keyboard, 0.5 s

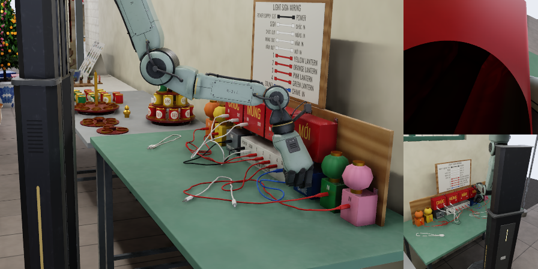R 288 507 1528, 6 89 45, 34 41 -85, 0, tips 21 44 129, 25 65 132, 8 54 76, -14 52 67. Base. Camera 546, 0 23 97, 100 -2 0

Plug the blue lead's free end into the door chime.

> a12 f3 s4 thumb 0 -1 1 index 0 1 1
